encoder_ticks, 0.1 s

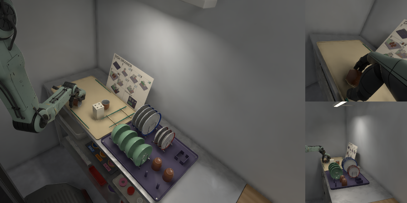R joints -44 -1 83 5 -44 11, 404 380 837, -11 16 -98, 82 58 0, 66, tips 20 13 149, 31 98 150, 8 99 150, -13 48 80. Torso joints 832. Base. Camera 60 -622 1729, 59 51 -63, 74 -65 16
1542,2040,2996,2103,1545,2172,66,20,13,149,31,98,150,8,99,150,-13,48,80,832,0,0,2048

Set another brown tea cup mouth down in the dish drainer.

1473,2053,2997,1923,1498,2282,66,20,13,149,31,98,150,8,98,150,-13,48,80,832,0,0,2048
